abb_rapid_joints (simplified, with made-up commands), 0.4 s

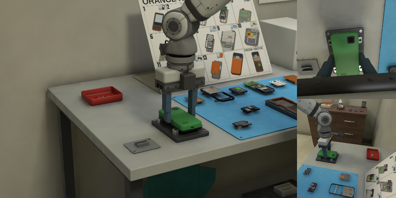R joints 3 12 120 0 49 33, 479 -20 40, 0 0 -100, -59 -81 0, 57. Torso joints 327. Camera 48 1010 490, 42 -84 -34, -90 -44 -1
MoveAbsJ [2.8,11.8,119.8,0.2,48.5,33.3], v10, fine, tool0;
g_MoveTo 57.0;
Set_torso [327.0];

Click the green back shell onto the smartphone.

MoveAbsJ [2.8,13.6,120.5,0.2,46.2,33.6], v20, fine, tool0;
g_MoveTo 47.4;
Set_torso [325.9];
